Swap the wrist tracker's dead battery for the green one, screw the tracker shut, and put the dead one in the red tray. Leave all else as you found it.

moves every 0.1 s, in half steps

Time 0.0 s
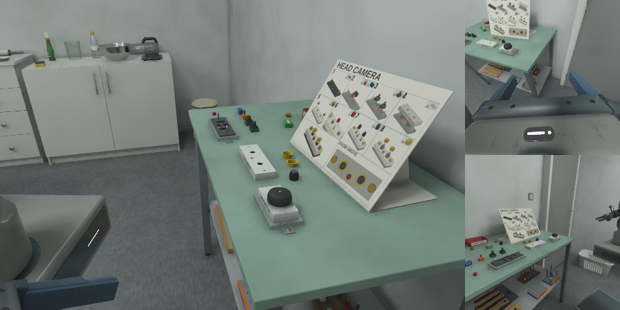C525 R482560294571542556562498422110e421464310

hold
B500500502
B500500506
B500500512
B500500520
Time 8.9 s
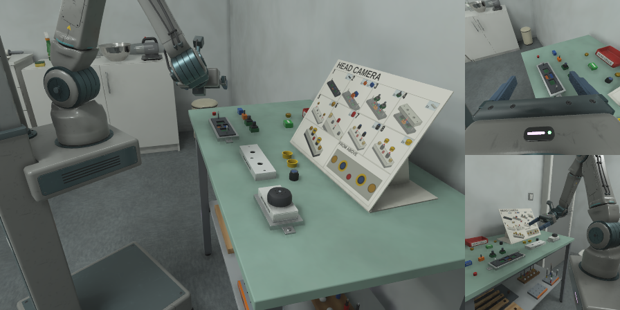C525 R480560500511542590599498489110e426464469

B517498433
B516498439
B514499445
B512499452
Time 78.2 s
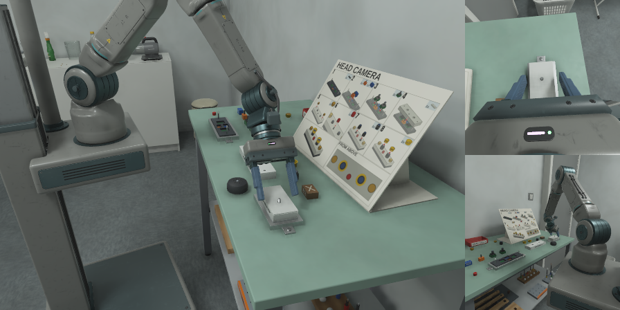C525 R524597404515578439403500476068e463484460

R453480557539482516500
R438496573549476522500
R433506582555472524505
R434510583556472523500
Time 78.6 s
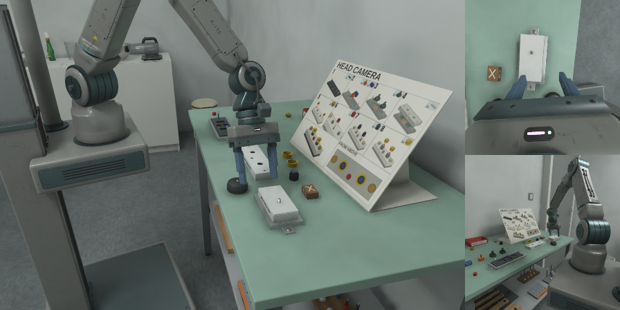C525 R515594416511592463407497463068e448476450

R438510579553474520500
R452508562543480517500e458510435
R466506542530486511500
R484504520515494507500
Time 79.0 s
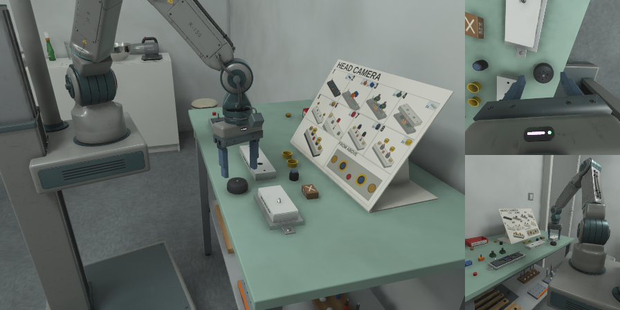C525 R503596430502600497415500447073e439476438

hold
R500500503502500501500
R500500500
hold
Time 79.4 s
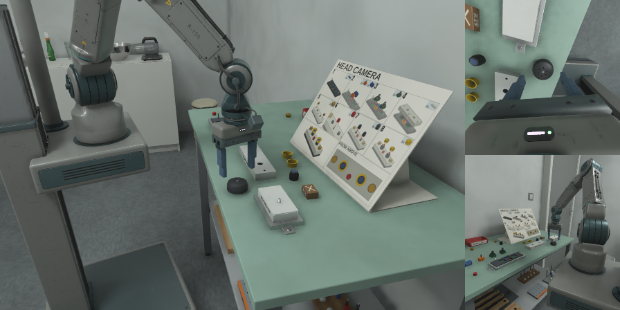C525 R502596431500600500416500446073e438477437

hold
hold
R500514500500500500497
R497530500
R497546500
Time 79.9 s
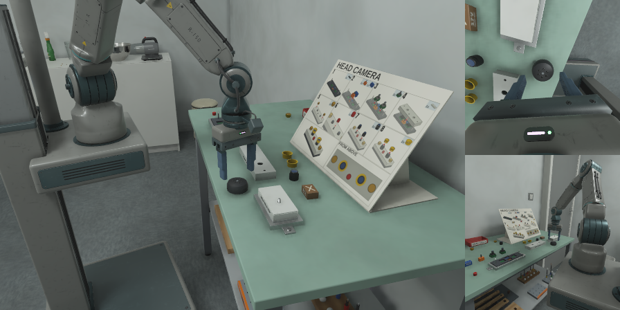C525 R502599431500600500416500446070e440478436

R497552500
R500544500
R500528500
R500512500
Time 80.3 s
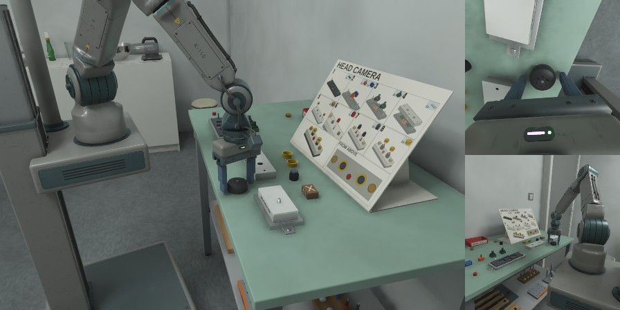C525 R502608431500600500416500446070e444482434

hold
R500500500
R500498500500500500460
R500498500500500500460
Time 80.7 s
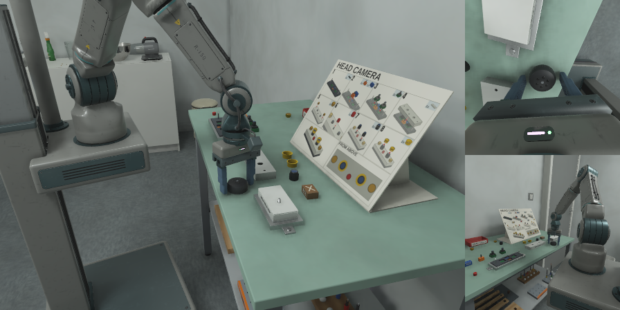C525 R502608431500600500416500446066e445482434

R500500500500500500460
R500500500500500500490
R500500500500500500490
R500500500500500500490
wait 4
R501488498
R504474495
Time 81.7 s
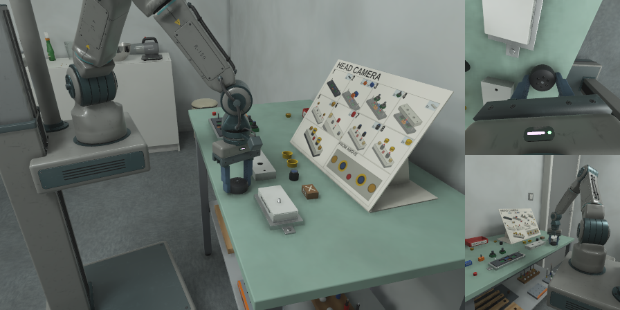C525 R502608431500600500416500446052e444482434

R508454491
R513440485500498500500
R524440471500488500500
R537454458500476500500
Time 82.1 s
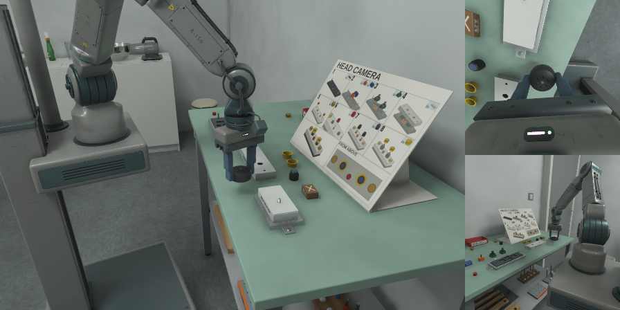C525 R505597428500600500418500443052e440479435

R552476439502462501500
R562492427500452500500
R567500421500446500500
R565502424498448499500
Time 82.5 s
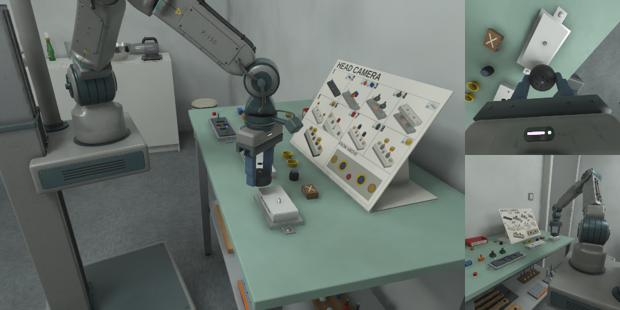C525 R516594414500600500439500421052e443488426

R552506439500458500500
R538510456500470500500
R522510476498482499500
R509508492
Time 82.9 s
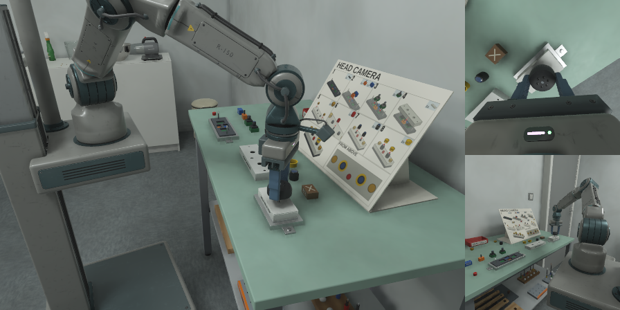C525 R525595404500600500459500409052e448497420

hold
R499502502
hold
hold
hold
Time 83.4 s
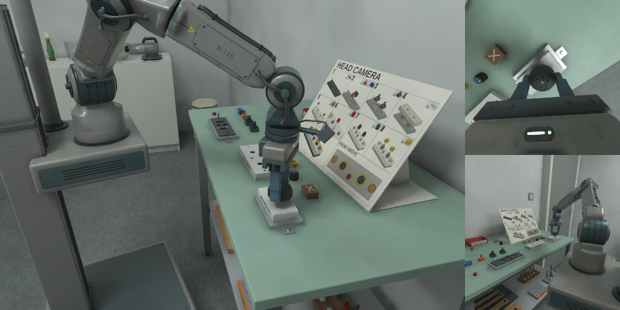C525 R525596404500600500460500409052e448497420

R498504499
R497506500
R497510500
R497510500
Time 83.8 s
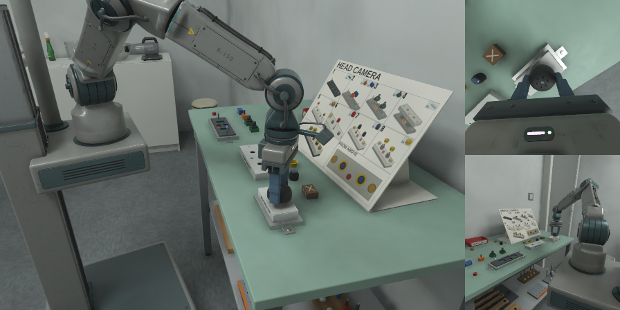C525 R525598404500600500459500409052e448498419

R500510500
R500510500
hold
hold
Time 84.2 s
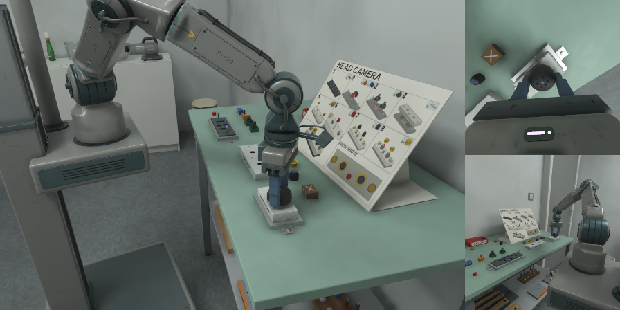C525 R525599404500600500460500409052e448498419

R500504500500550500500
R500504500500600500500
R498504499500626500500
R498504499500628500500
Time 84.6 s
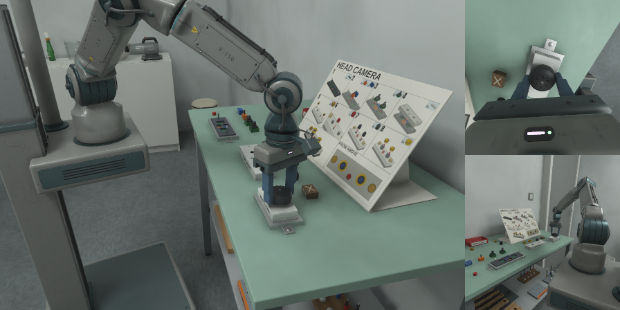C525 R525599404501600500412501452052e451496423

R498504499499628502500e519488531
R498504499499628502500
R497504497499628502500
R497504497499630502500
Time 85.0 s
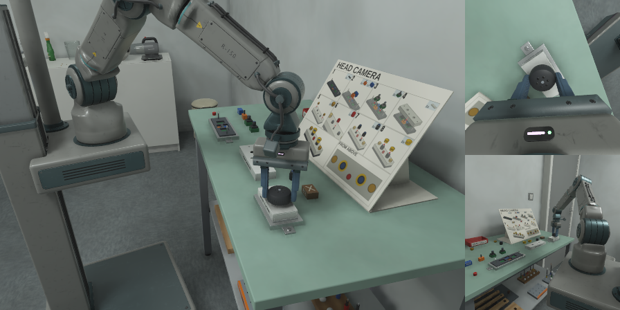C525 R525599404500600500407500538052e454493430

R497504497499630502500
R496504499499630502500
R494504498499628502500
R494504498499628502500
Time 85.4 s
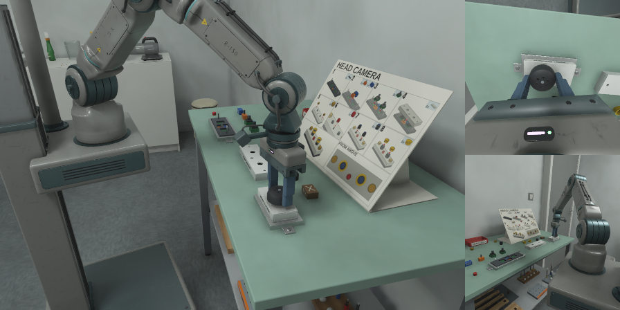C525 R525599404501600500461500592052e459492437

R494504498499630502500
R493504499497630503500
R493504499497630503500
R493504499499628502500
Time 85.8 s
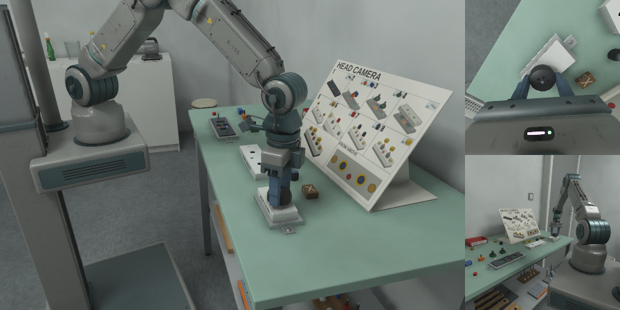C525 R525599404501600500557499582052e463491444

R493504499499628502500
R494504501500630503500e523508532
R494504501500630503500
R494504501500628503500
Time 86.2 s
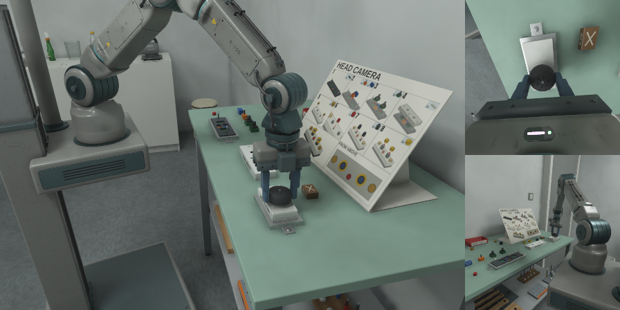C525 R525599404501600500598499518052e467492451

R494504501500628503500
R496504502500630503500
R497504500500630503500
R497504500499630502500
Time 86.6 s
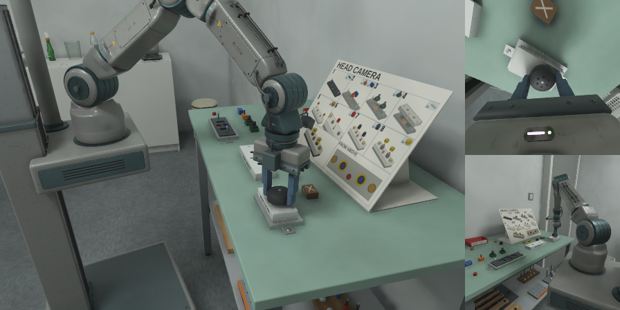C525 R525599404501600500568500427052e472495458

R497504500499628502500
R498504499500628500500
R498504499500628500500
R498504499499622502500
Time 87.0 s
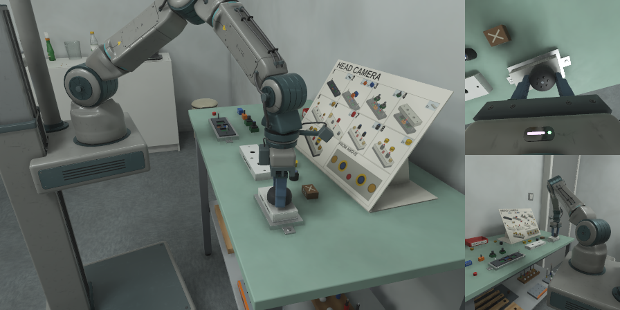C525 R525599404501600500486500401052e477498465

R498504499499580502500
R498504499500534500500
hold
hold
R500500500500500500500
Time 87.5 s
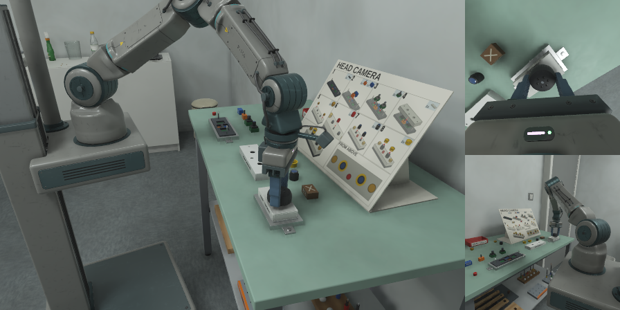C525 R525599404501600500463500407052e478500467

hold
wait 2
R498502499500476500515
R497504497502446501500
R498504499502412501500
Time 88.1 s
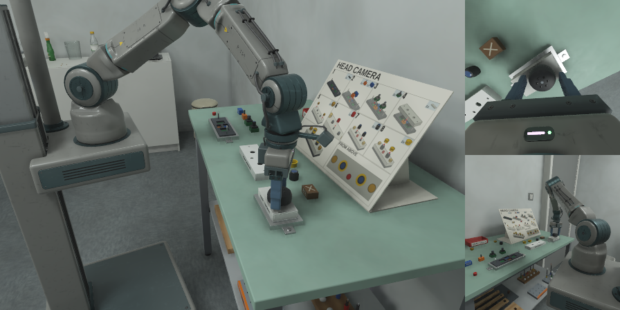C525 R525599404500600500479500402067e478500466

R498500499500390500500
R500498500500376500500
R500498500500374500500
R501500498502372501500
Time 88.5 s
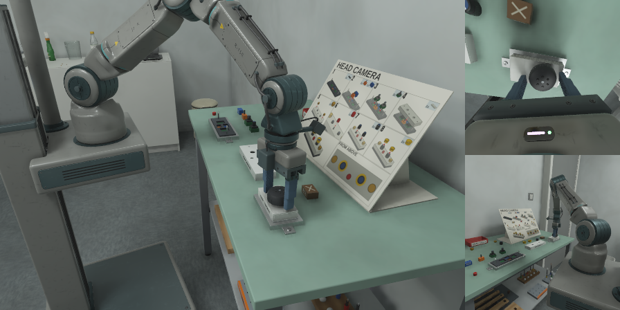C525 R525599404500600500548500412067e474496460

R500500500502374501500
R500500500502374501500
R500500503503374500500
R499500502503372500500
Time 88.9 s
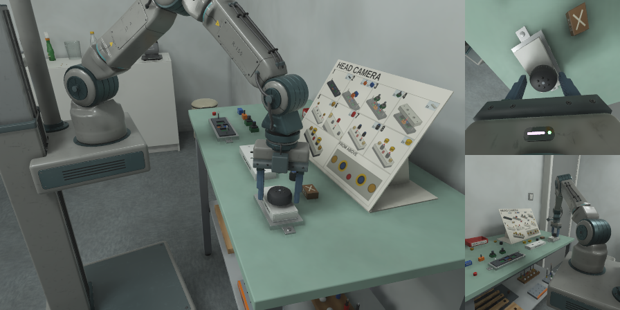C525 R525599404500600500600500493067e470494454

R500500500501372498500
R500498500500374500500
R500498500500374500500
R500500500502374501500
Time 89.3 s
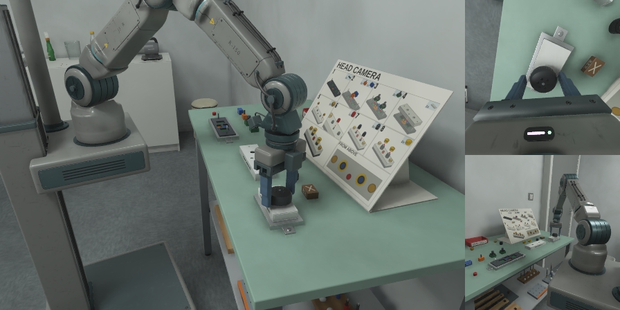C525 R525599404500600499568500574067e465492447

R500500500502374501500
R499500502502374501500
R499500502500372500500
R500500500500372500500
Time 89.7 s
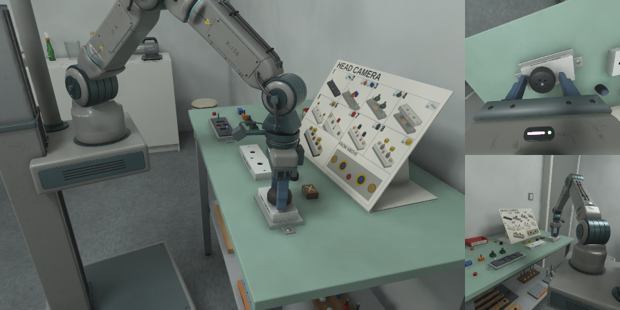C525 R525599404500600500496500600067e461492440

R500500500500374500500
R500500500502374501500
R500500500502374501500
R500500500503374500500
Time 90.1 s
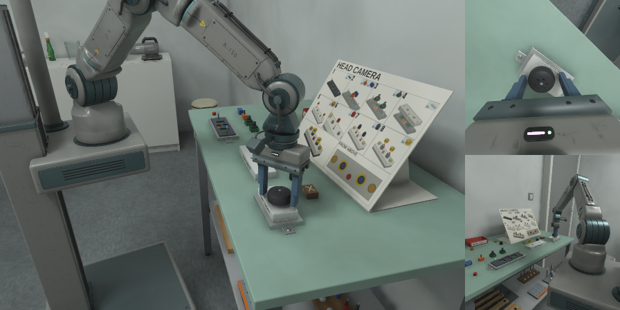C525 R525599404500600499414500550067e457493433

R500500500501382498500
R500500500500422500500
R500500503500468500500
hold
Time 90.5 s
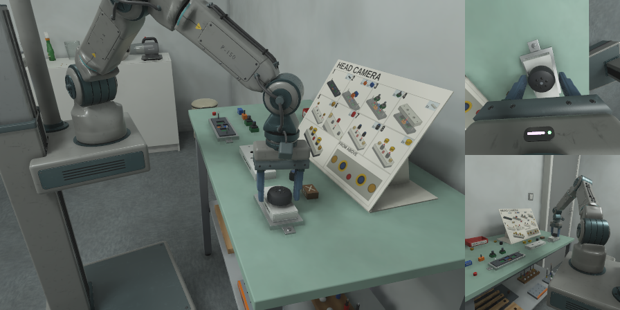C525 R525599404500600500400500496067e454494429

hold
R498500499500526500460
R500500500500554500460e505498509
R497502500499588502460
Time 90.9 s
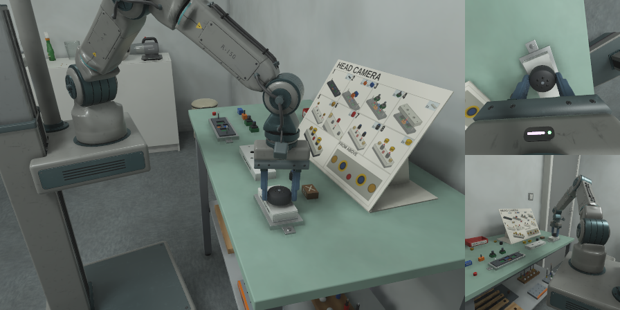C525 R525599404501600500401501513053e454493430

R497502500499612502490
R497502500499626502490
R497502500500630500490
R497502500500630500500
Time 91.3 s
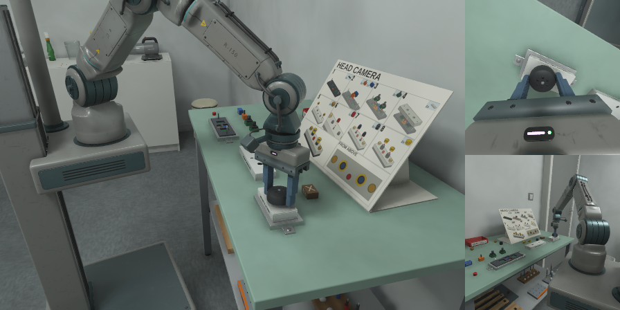C525 R525599404500600500442500581053e458492436

R497502500497628500500
R496502499496628502500
R496502499497630500500
R496502499499630502500
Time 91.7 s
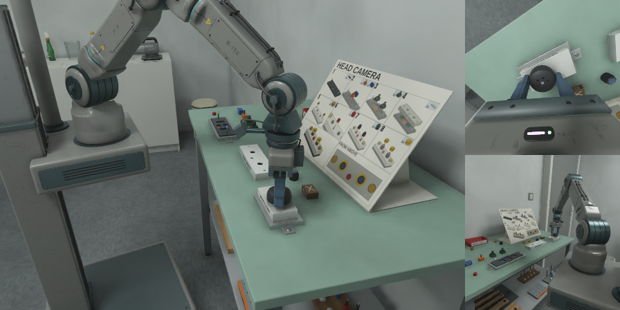C525 R525599404501600500527499596053e463492443

R496502499499630502500
R496502499497628503500
R496502499499628502500
R496502499497628503500
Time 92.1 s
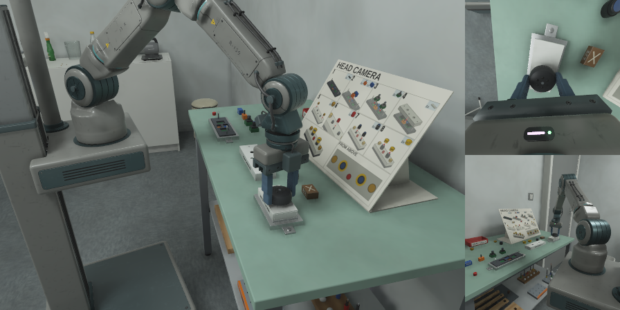C525 R525599404501600501592499540053e467492450

R496502499497630503500e523508532
R496502499499630502500
R496502499499630502500
R496500499500628503500
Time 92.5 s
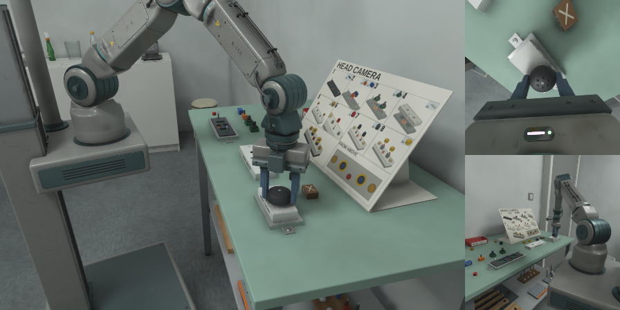C525 R525599404501600500588499453053e471494457

R496500499500628503500
R497500500500630503500
R497500500499630502500
R497500500499628502500
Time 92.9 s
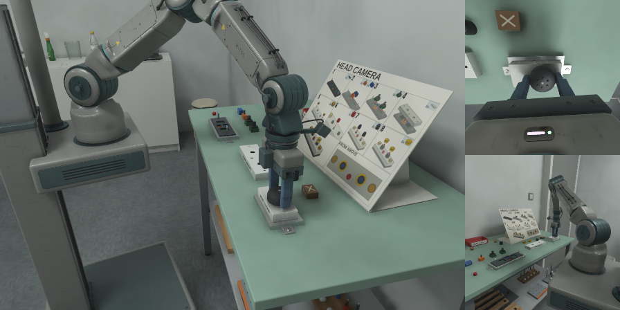C525 R525599404500600500518500402053e476498464

R497500500500618500500
R497500500500578500500
hold
R498500499499506502500
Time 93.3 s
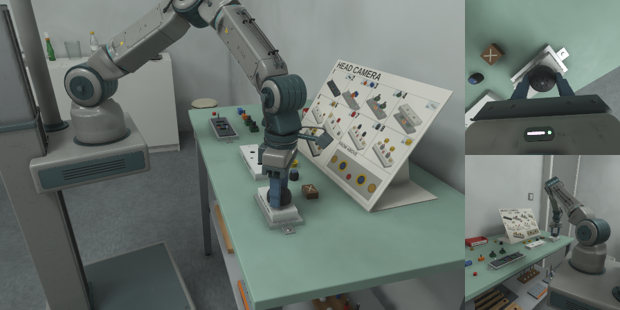C525 R525599404501600500463500407053e479500468

hold
hold
R498500499502474501514
R497500500502444501500
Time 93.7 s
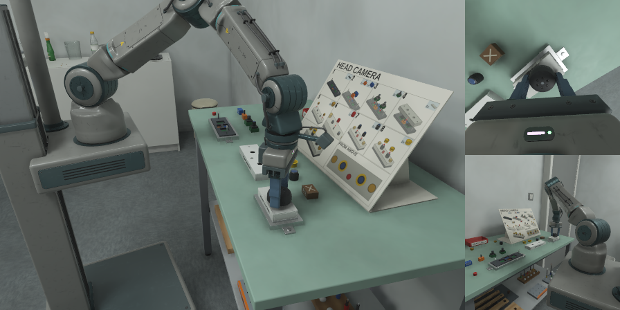C525 R525600404500600500467500406067e479500467

R500500500500410500500
R500500500500388500500
R500498500500376500500
R500498500502374501500
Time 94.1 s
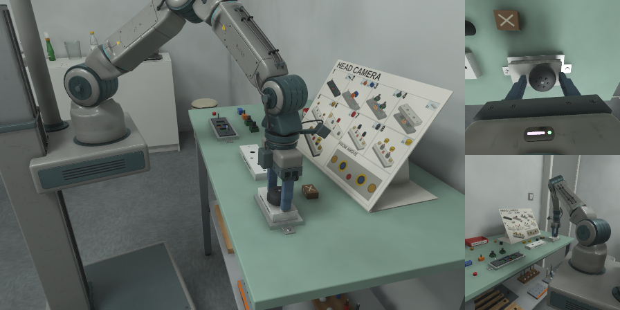C525 R525600404500600500527500404067e475497462

R500500500502374501500
R500500500502374501500
R500500500503372500500
R502498501501372498500
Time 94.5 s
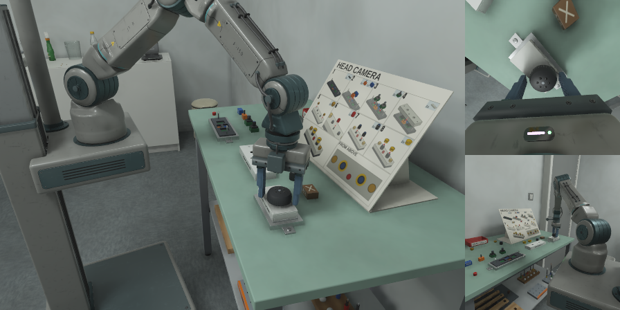C525 R525599404500600500596500471067e471494456

R500500500501374498500
R499500502502374501500
R500500500502374501500
R500498500500372500500
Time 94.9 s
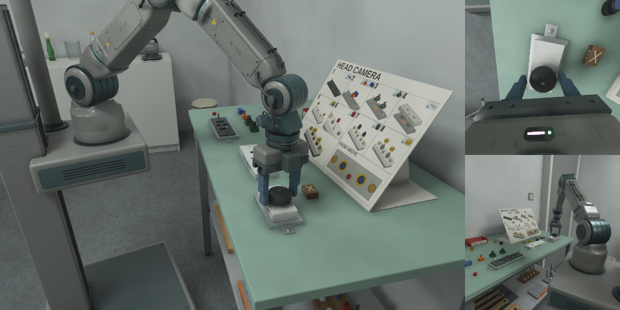C525 R525599404500600500582500557067e467492449

R500500500500374500500
R499500502502374501500
R502500501502374501500
R500500500503372500500
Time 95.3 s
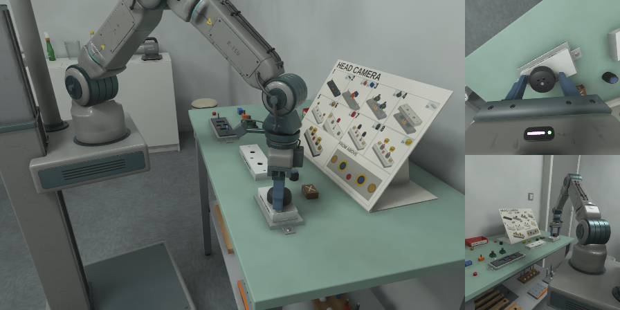C525 R525599404500600500507500600067e462492442

R500500500501372498500
R500500500500374500500
R502500501500374500500
R500500503500374500500
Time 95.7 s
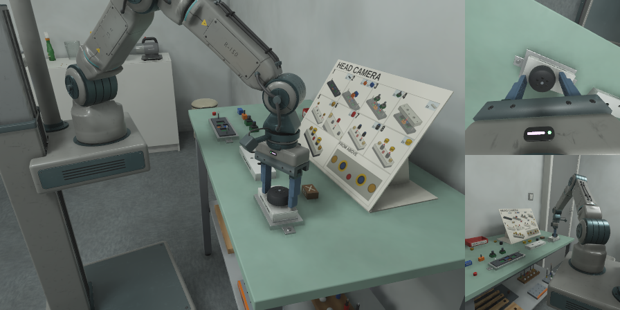C525 R525599404500600499435500576067e458492435

R498500499500374500500e475510458
R500500500502374501500
R500500500502374501500
R502500501500382500500
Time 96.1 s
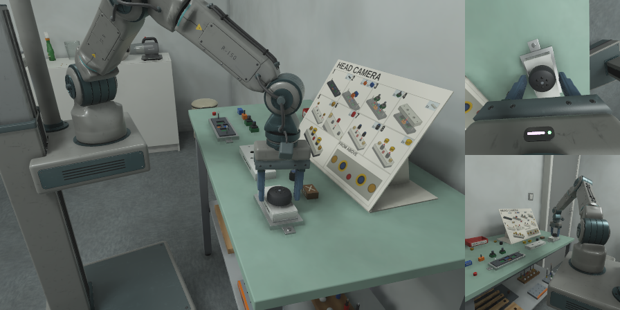C525 R525599404500600500400500497067e453495427

R500498500501422498500
R500498500501468498500
hold
hold
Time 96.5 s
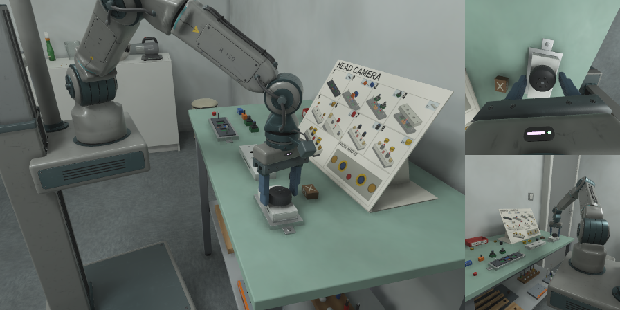C525 R525599404501600500412501453067e451496424

R499500502500526500460
R500502500500556500460
R500500500499588502460
R500500500499612502490
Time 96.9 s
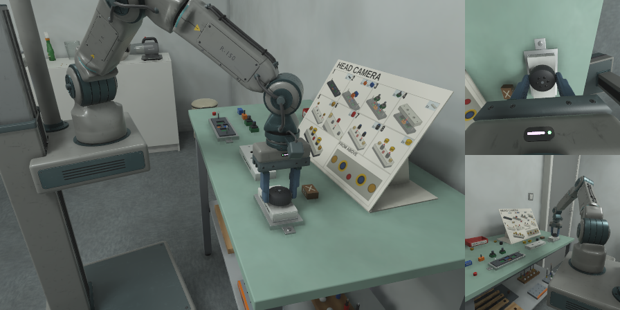C525 R525599404500600500401500485053e453494427

R500502500500624500490
R497502500500626500490
R497502500499626502500
R497502500499628502500
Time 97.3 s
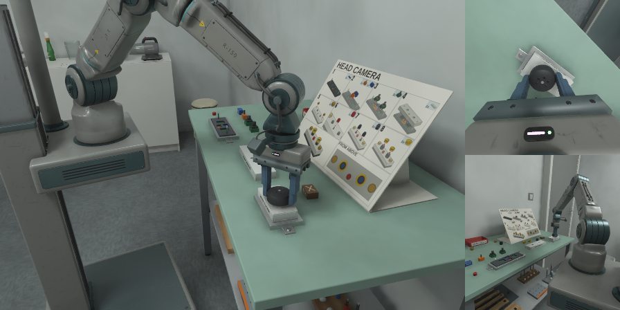C525 R525599404501600500426501567053e457492434

R497502500499628502500
R497502500499628502500
R497502500499626502500
R496502502499626502500
